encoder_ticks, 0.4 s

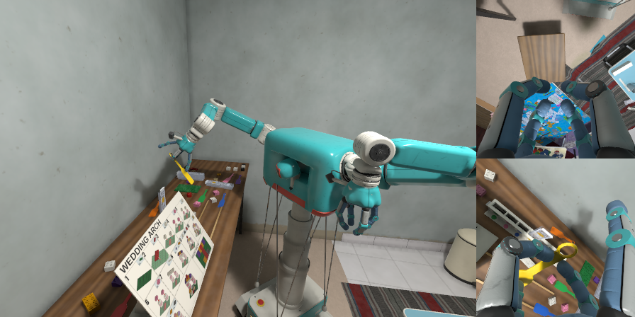R joints 110 56 -91 98 -106 90 12, 568 -262 377, 52 -40 -75, -62 -79 -1, 10, tips 0 -12 111, 78 0 121, 0 12 111, -76 0 122. L joints 66 113 -42 128 -60 95 -90, 286 413 360, 0 0 -100, -62 -78 0, 23, tips 0 18 123, 18 0 123, 0 -18 123, -18 0 123. Torso joints 449. Base. Camera 804 668 710, -49 -80 -33, -86 51 3
3297,2687,1009,3168,839,3077,2181,10,0,-12,111,78,0,121,0,12,111,-76,0,122,2795,3329,1568,3503,1361,3135,1029,23,0,18,123,18,0,123,0,-18,123,-18,0,123,449,0,0,2048

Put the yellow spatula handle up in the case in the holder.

3273,2672,874,3230,488,3105,2324,0,0,-4,105,79,0,121,0,0,103,-76,0,122,2795,3328,1568,3503,1361,3135,1029,23,0,19,123,18,0,124,0,-18,123,-18,0,123,449,0,0,2048
